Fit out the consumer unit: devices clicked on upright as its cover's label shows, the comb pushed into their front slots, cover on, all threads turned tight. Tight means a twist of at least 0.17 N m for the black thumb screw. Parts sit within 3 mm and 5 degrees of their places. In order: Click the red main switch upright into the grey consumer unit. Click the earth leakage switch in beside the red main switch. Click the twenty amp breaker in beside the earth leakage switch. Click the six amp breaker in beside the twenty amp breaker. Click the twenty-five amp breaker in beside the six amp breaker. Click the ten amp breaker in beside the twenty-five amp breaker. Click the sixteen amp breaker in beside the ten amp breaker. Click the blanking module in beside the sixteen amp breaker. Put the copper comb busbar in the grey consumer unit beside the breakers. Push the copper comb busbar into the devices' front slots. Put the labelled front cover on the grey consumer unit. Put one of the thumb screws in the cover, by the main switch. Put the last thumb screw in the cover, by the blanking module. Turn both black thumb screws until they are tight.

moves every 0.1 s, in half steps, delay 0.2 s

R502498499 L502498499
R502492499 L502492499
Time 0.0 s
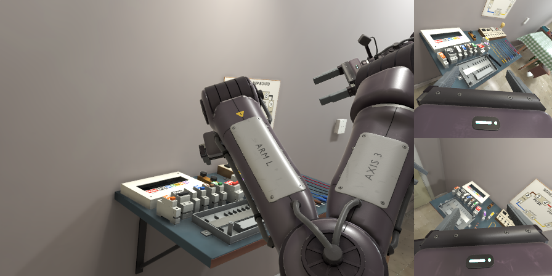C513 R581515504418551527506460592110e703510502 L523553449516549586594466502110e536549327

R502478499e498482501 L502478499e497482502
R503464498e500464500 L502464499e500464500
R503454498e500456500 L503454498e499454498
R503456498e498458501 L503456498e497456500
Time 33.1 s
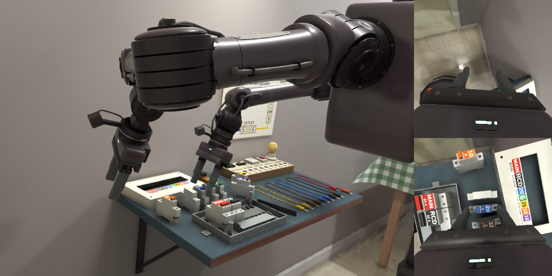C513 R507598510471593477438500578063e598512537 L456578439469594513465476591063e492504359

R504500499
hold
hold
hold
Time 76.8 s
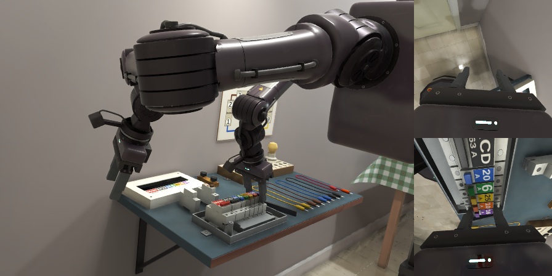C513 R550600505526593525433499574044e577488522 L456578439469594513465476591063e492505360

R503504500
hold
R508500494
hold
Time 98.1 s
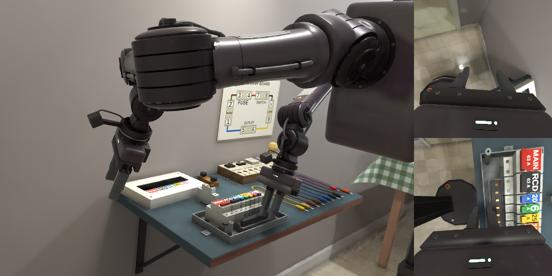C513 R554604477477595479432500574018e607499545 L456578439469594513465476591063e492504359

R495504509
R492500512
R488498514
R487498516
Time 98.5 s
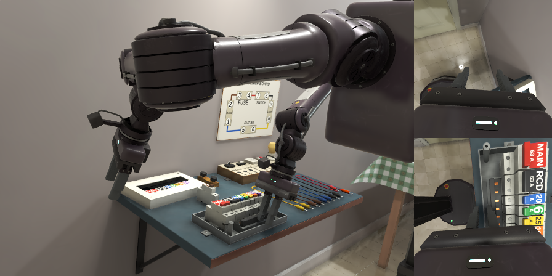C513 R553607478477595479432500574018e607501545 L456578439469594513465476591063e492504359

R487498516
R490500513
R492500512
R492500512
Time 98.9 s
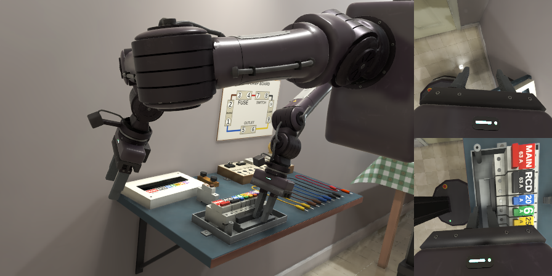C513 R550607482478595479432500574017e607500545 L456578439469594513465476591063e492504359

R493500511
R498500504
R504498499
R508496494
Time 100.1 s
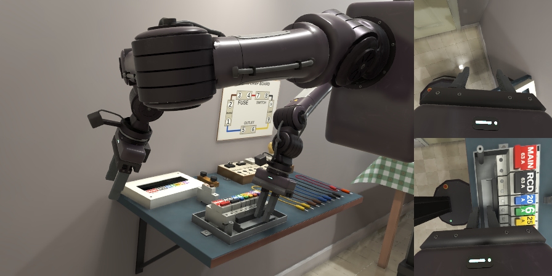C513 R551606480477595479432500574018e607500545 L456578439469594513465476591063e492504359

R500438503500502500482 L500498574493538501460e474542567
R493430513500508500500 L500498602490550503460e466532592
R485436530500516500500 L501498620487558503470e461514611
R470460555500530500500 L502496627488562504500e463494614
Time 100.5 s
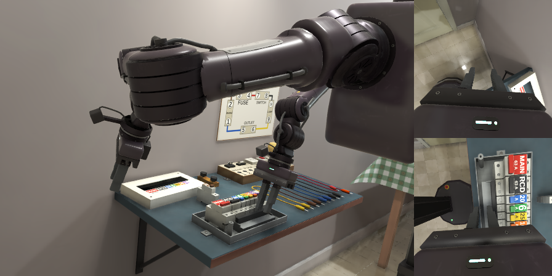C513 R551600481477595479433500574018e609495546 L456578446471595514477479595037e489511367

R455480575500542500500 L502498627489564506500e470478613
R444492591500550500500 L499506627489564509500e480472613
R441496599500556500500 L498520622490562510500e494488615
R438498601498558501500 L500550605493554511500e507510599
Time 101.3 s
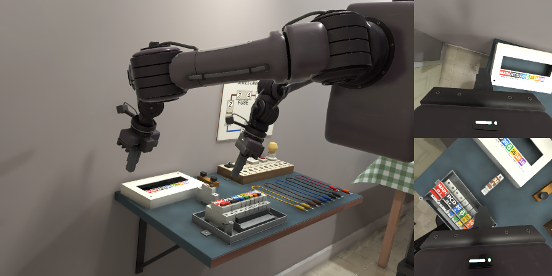C513 R530588514469595496491501600000e612491547 L455589500478595521564498577000e482511413

R442498600501558502500 L503530498
R442498600501558502500e441512471
R445500595500554500500
R453514582501546502500
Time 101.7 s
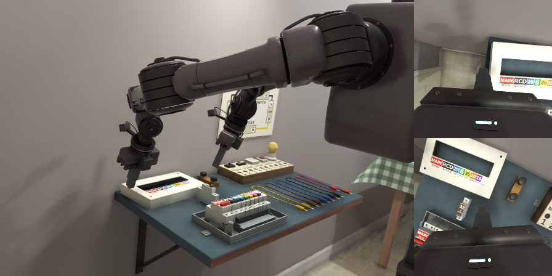C513 R516588537471595510535501594000e605493544 L455602504478595522568499573000e485516418

R465534562501536502500
R482552538501522502500
R494558518
R501546504503502500500 L504498499
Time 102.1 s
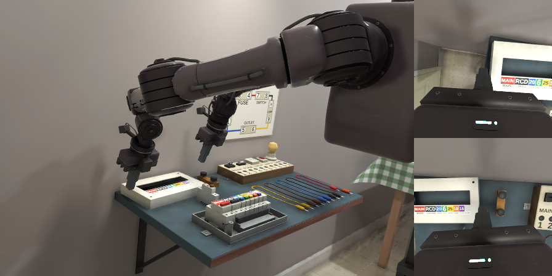C513 R506592555476595519565502576000e592498537 L455602504478595522568499573000e485517417

R502526499
R503510498
hold
R504498499
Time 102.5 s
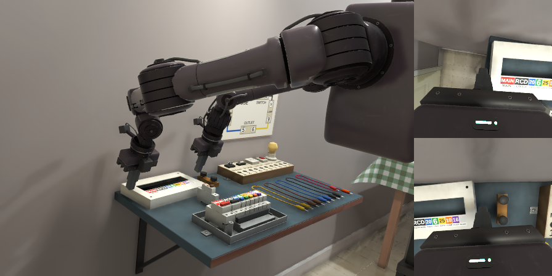C513 R504602558477595521569501573000e588505532 L455602504478595522568499573000e485517417

hold
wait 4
R506498498
hold
hold
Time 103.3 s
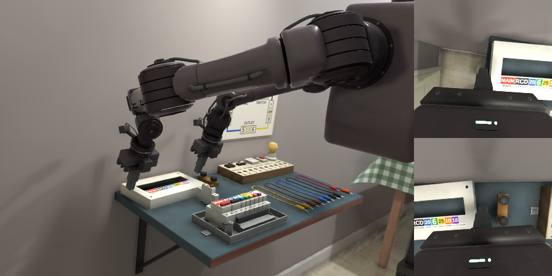C513 R504602558477595521568501573000e588505532 L455602504478595522568499573000e485517417

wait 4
R503502498 L503502500
R503508498 L503508500
R502522496 L504522502
R499532496 L505534503
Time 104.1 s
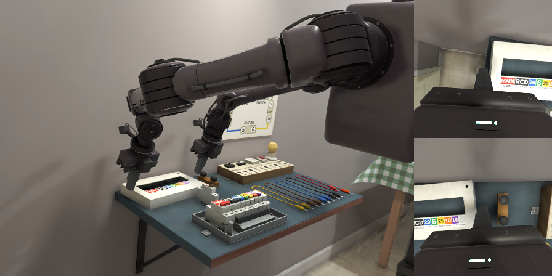C513 R504603558477595521568501573000e588505532 L455603504478595522568499573000e485517417

R499534496498500501500 L505534503
R499528496 L505526503501500502500
R499514496 L508514507
R497502490 L512504506
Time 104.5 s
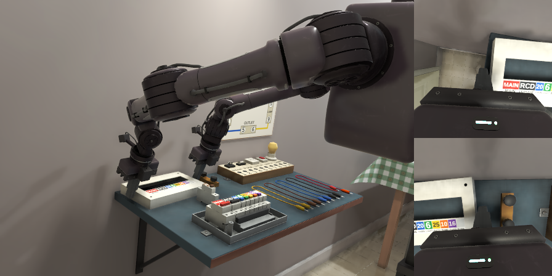C513 R503610557476595520568502573000e586509529 L455610505478595522568499573000e487519420

R496498488 L512498508
R496498488500500500500 L513498510
R495498491 L511498507
R496498488 L512498508
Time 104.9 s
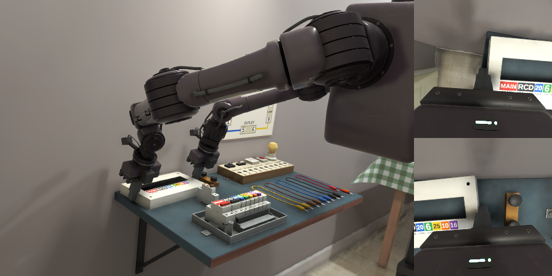C513 R502611556476595520568502573000e584511527 L456612506478595522568499573000e488521421

hold
hold
R497494487 L512492508
R497486487 L512486508
R497466487 L512466508
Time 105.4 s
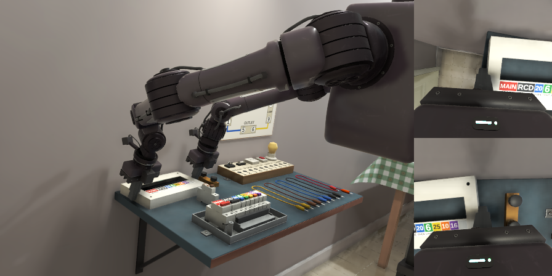C513 R502611556477595521569500573000e583511525 L456612506477595521568500574000e488521422

R500446487 L515444506
R509426480 L524426501
R523418471 L536418494
R542424459497500502500 L553424480502504499500
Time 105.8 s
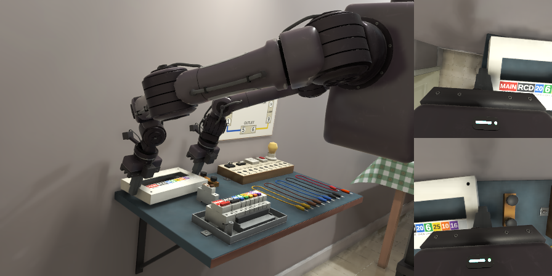C513 R502607556477595521569500573000e585507529 L456608506477595521568500574000e486518420

R559438445 L570436469
R571460435498502501500e557472539 L583458459502504499500
R577478433 L587478456503506498500
R579492432496502501500 L589490454
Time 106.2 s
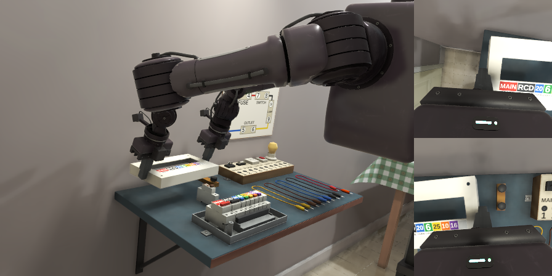C513 R511591549477595522569500572000e597498540 L465591500477595521568500573000e483514412

R579496432 L589494454502504499500
R580498431496502501500 L589496457502506499500e496490475
R579496432 L590496456e494482479
R579496432498502501500 L591496453503504498500e495480484
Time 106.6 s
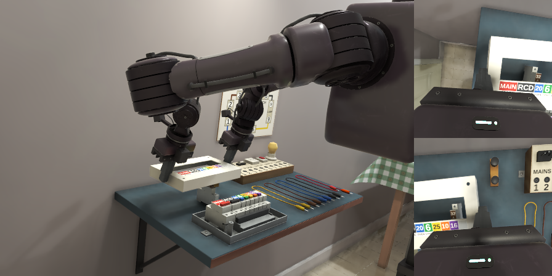C513 R529588537478595522571500570000e609496546 L482589489478595522570500571000e482515402

R579496432 L591496453503504498500e495478491
R577498433497502502500 L589496454503506498500e497478500
R574498436 L584498458e497478510
R562506443496502501500 L572506465e499490511
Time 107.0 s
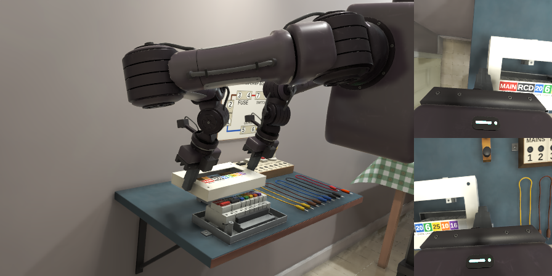C513 R545588526478595523572500569000e618496549 L497589479478595522572500570000e481510397

R545514457 L558514477502504499500
R525528470 L538528487
R508538481 L523538497
R499532486 L514530504
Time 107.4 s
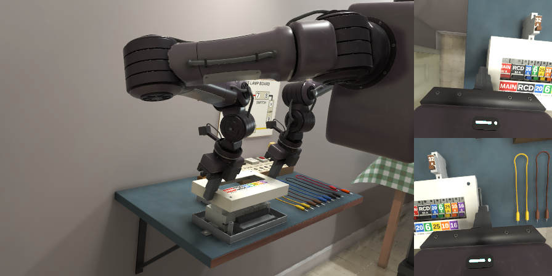C513 R560589515479595523574500567000e622498550 L512590469479595523573500568000e480508398

R496518488 L511516507
L511506507
R495498491
L511496507503500498500
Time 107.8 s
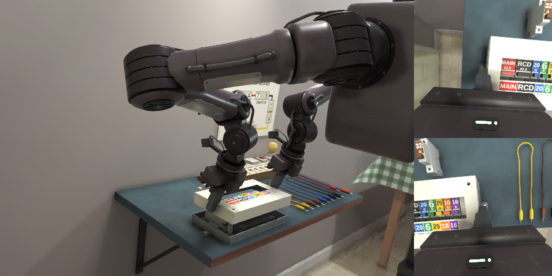C513 R563597513479595523574500567000e622502549 L514597468479595522574501568000e481511398

hold
hold
R493498491501500504500 L511498507506502501500
R493500491503500507500 L511500507508502504500
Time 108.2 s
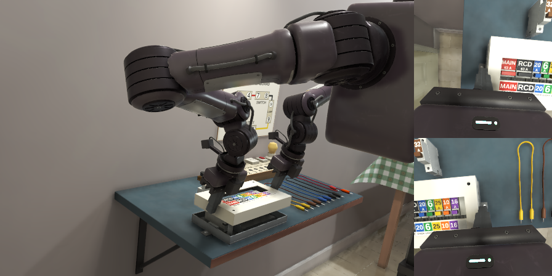C513 R563597513479595523574500568000e622502549 L514598468479595523574500568000e481512398

R493504491507498512500 L509504508512500506500
R493506491511498514500e489506499 L509508508516500508500
R493504491509498511500 L511506507513500507500
R491502492505498509500 L509502505509502505500
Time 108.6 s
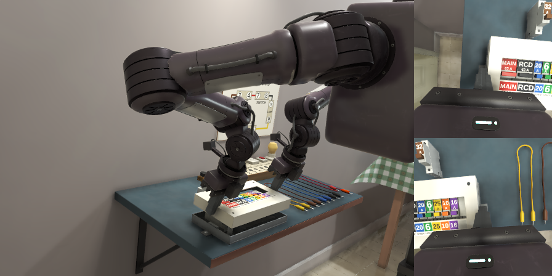C513 R563599513475593528574500568000e622504549 L514599468475593528573500568000e482512396

R494504492 L509504508
R494506492 L510506510
R492504493 L509504511
R489502496 L507500512
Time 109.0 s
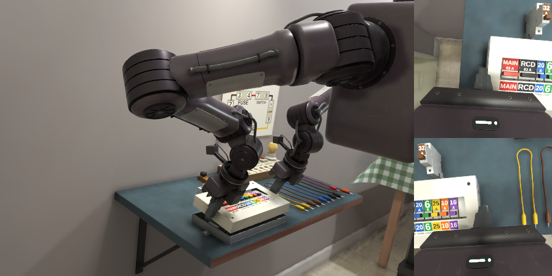C513 R563600513471590532573499568000e621505549 L514601468471590532574500568000e482513393

R489504496492500496500 L509500511498500491500
R491506495487500490500 L510502510492500486500
R492512493485500491500 L509504508490502488500
R491514492488500494500 L511510507491502489500
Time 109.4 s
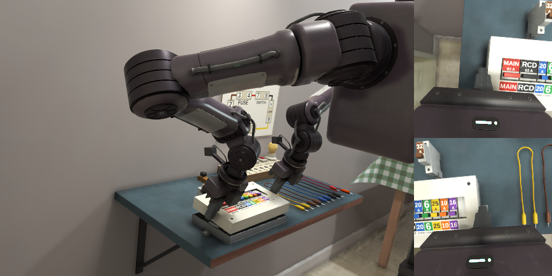C513 R563601513474592529573499568000e621504549 L514602468474592529573499568000e482514394

R491514492
R491512492494498499500
hold
R493508491 L509504508
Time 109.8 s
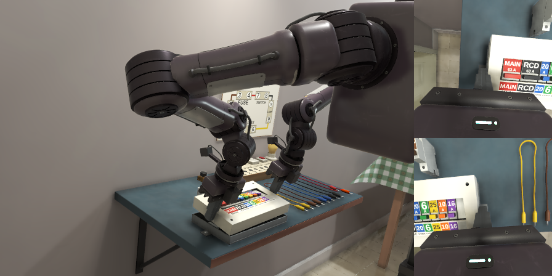C513 R563601514479594525574499568000e621504549 L514603468478595524573499568000e482514396

hold
R493506491 L509500508
R494502489 L509498508
R494494489496500501500 L511488507
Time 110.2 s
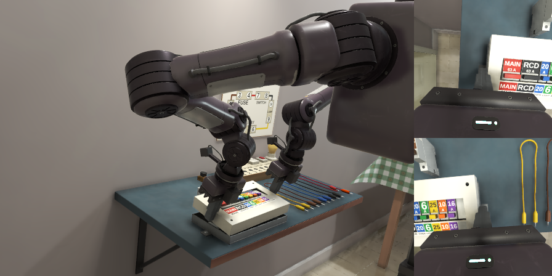C513 R563602514478595524573499568000e621504549 L514603468478595524573499568000e482514396

R496486488 L511478507
R497476487 L512472506
R499474486 L514472502502502499500
R497480487 L512478503
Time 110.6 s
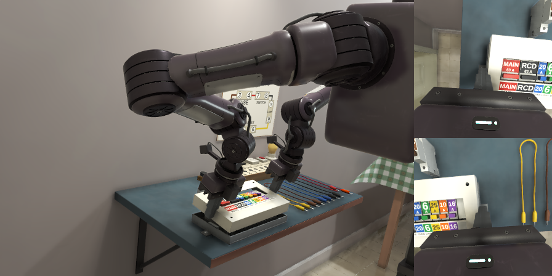C513 R563600514479595524574499567000e621504549 L514601468479595524574499568000e482513396

R494488489497500502500 L511486507
L509494508500500497500
hold
hold
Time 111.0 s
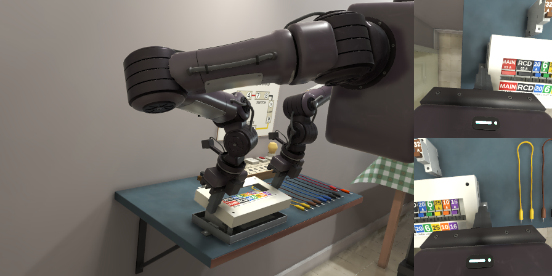C513 R563597513480595523574499567000e622502549 L514598467479595523574500567000e481512397

R494494489
hold
hold
hold
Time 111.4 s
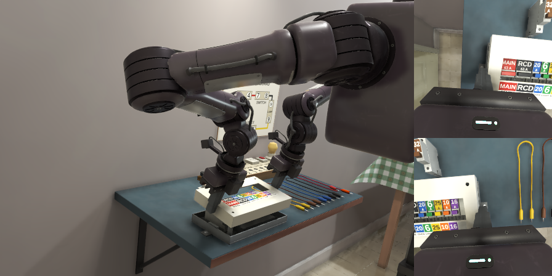C513 R563597513480595523574500567000e622502549 L514598468479595523574500568000e481512397

hold
R493496491
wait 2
R493498491498498504500 L511498507
R493502491 L512502506
R492508493498496504500 L514510504502498499500
R492512496 L512514506
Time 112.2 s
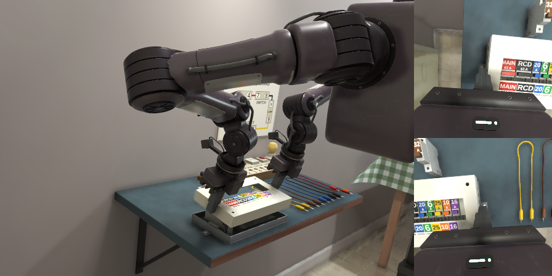C513 R563598513480595523574500567000e622502549 L514598468479595523574500568000e482512397

R492510496498496504500 L513510507503498498500
R492506493 L513504507
R493506491 L511504507
R494506489 L509508508502500499500
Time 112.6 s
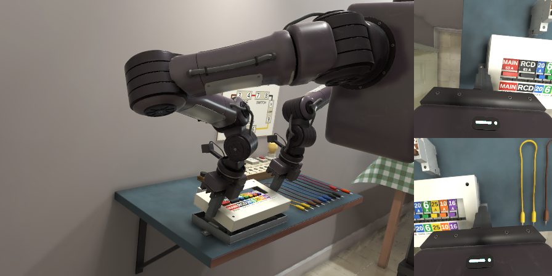C513 R563600514479595522573500569000e623503549 L515601467479595523572500569000e482514398

R491504492 L507506509
R489500496497498502500 L506500511
R489498493492498496500 L507498509497500493500
R494500489485500491500 L509500508490500488500
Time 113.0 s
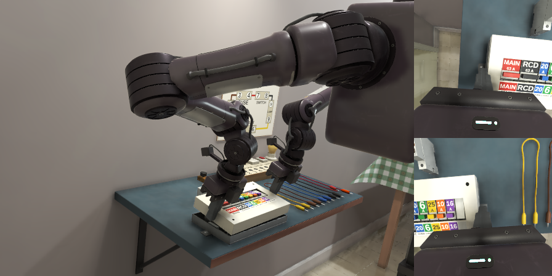C513 R563602514479595522572500569000e623504549 L515603468478595522572500569000e482514398

R493504488485500491500 L511506507490500488500
R493508488488498494500 L511510507493502488500
L514508504
L512498506500500497500
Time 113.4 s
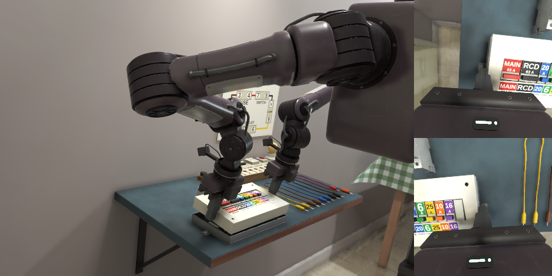C513 R563603514485597516573500569000e623504549 L514603468483597516572500570000e482514400

R493494491497500502500
L512496506
hold
R493496491
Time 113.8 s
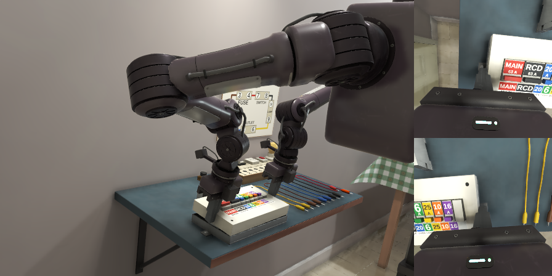C513 R563605514487598513572500569000e623504549 L515605468486598514572501569000e482515401

R494498489 L512500506
R494502489 L512504506
R494506489 L514508504
R494506489 L512510503
hold
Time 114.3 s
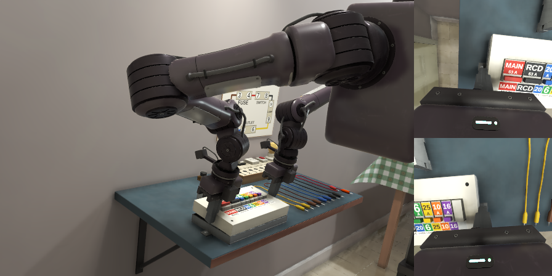C513 R563605514487598513572500569000e623505549 L515605468486598514572501569000e482515401

R493498491 L511504504
R498498494 L507502499
R503496500 L501502494
R507492505 L497496490
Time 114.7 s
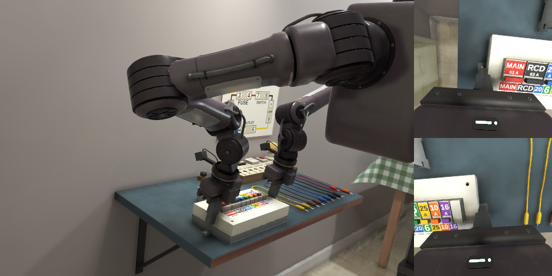C513 R563607514487598513572500569000e623505549 L515606468486598514572500569000e482515401

R509486508 L493488491
R511484507e511484504 L491484492
R511486507 L492486493
hold
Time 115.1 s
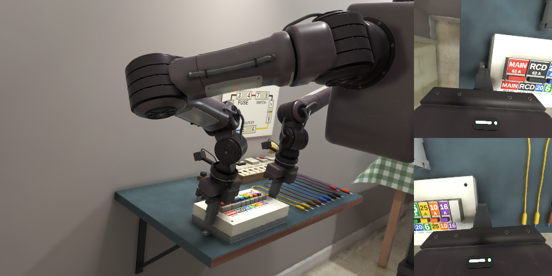C513 R564605515486598512572502569000e626504549 L514605466487598515572499569000e482514398

hold
hold
L502498499
hold
R499500498
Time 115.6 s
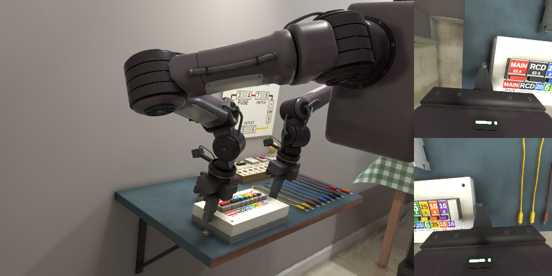C513 R565603516486598512572502569000e627503550 L513604466487598515572499569000e482513397

hold
hold
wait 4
R502490499 L502494499
R503478500 L502482499
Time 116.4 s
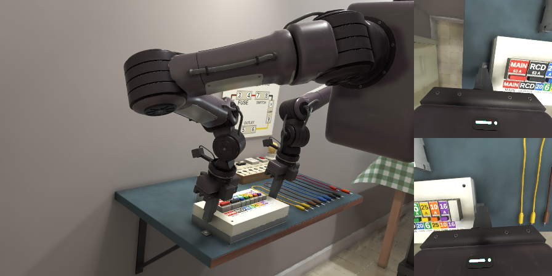C513 R565604516486598512572502569000e627503550 L513604466487598515572499569000e482513397

R501456502 L499458498
R494436505501498502540 L494434492500498500540e490462497
R479438522504496502500 L478412482501496502540e488428489
R462452538505494503500 L459402471501492504540e488408469
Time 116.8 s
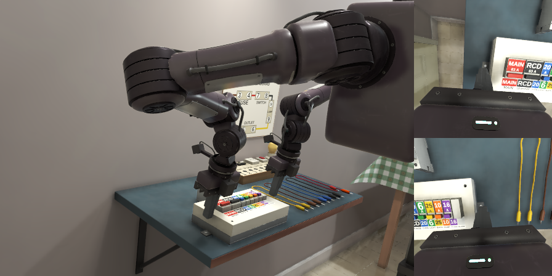C513 R565599516486598512572502569000e627500550 L513599466487598515572499569000e481511396

R441472560507492505500 L434412456501486504540e499418432
R425488576508488507500 L415434442502482506540e515452401
R415496583509486508500 L405460435503480507540e530480394
R412498586507486509500 L401482433503478507530
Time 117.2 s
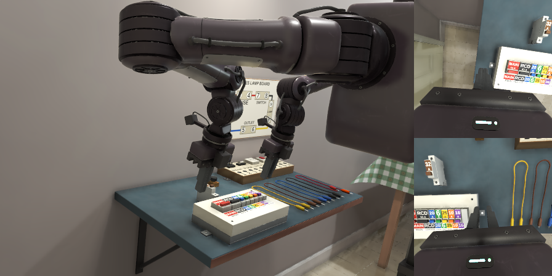C513 R556588525482597515569501572024e627495551 L503580460484597515568500574006e480494387

R413498587507488509500 L402494435501478507500
R415498589509488511500e461496493 L404496438501480507500
R423506582507488509500 L419498447502484509500
R431516573507488509500 L437498456501486507500
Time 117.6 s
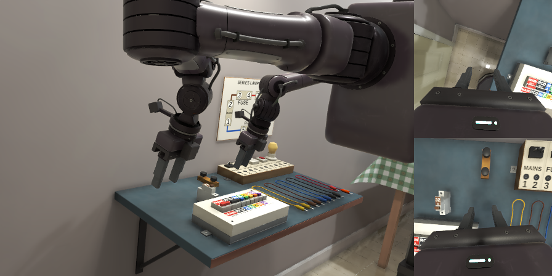C513 R539588541476595518562501578040e621494550 L484575447477596515557501582050e487492365

R452538549505492506500 L462498472501492504500
R473552530504496505500 L484498487500496503500
R490546513 L496498495
R501528504
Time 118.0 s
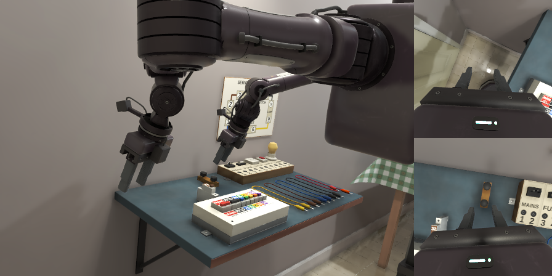C513 R523591558469593520555500584040e612496547 L467574437471595512546502589050e493493356

R504512499
hold
hold
hold
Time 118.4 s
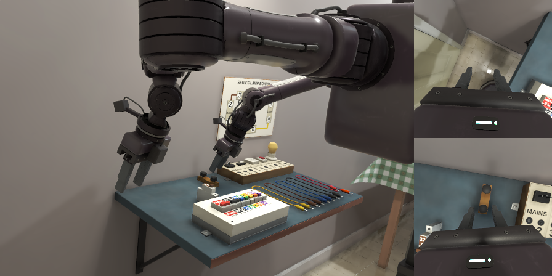C513 R520599561467592521554500584040e610500546 L466574436470595512546503589050e493493355

hold
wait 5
R504496502
hold
hold
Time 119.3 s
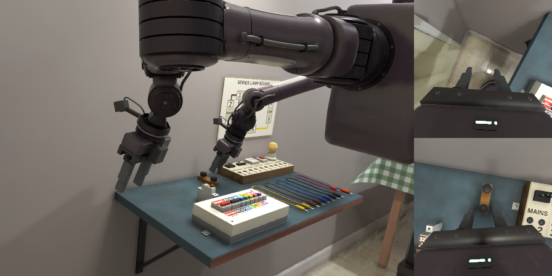C513 R520599561467592521554500584040e610500546 L466574436470595512546503589050e493493355

hold
R502506499
R502516499
R503530500500498500500
R504538502
